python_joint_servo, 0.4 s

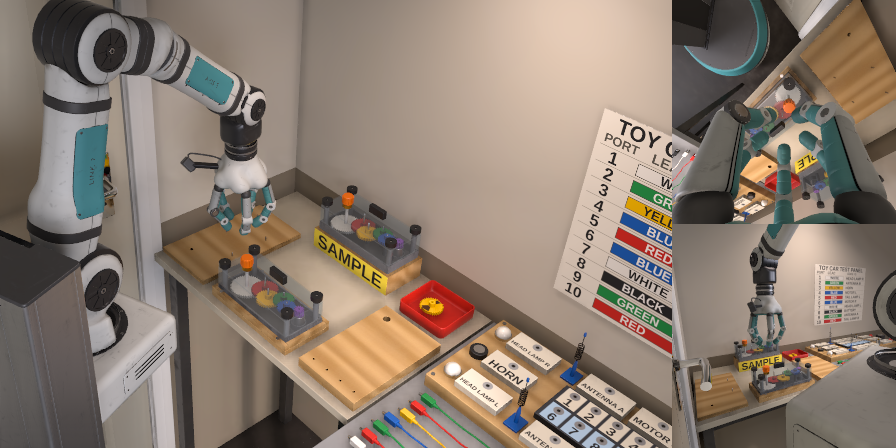R joints 5 5 124 0 51 23, 470 -35 1006, 1 0 -100, 88 -47 0, 40, tips 0 -28 146, 27 -8 147, 16 23 147, -16 23 146, -27 -9 147. Torso joints 667. Base. Camera -640 -737 1928, 75 34 -58, 45 -89 7
arm.servo_j([0.091, 0.089, 2.163, 0.008, 0.882, 0.395])
arm.gripper.move(0.040)
arm.move_thumb(0.000, -0.028, 0.146)
arm.move_index(0.027, -0.008, 0.147)
arm.move_middle(0.016, 0.023, 0.147)
arm.move_ring(-0.016, 0.023, 0.146)
arm.move_little(-0.027, -0.009, 0.147)
torso.move(0.667)
base.move(0.000, 0.000, 0.000)

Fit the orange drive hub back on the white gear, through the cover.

arm.servo_j([0.085, 0.039, 2.156, 0.002, 0.948, 0.405])
arm.move_index(0.026, -0.009, 0.147)
arm.move_middle(0.016, 0.022, 0.147)
arm.move_little(-0.027, -0.008, 0.147)
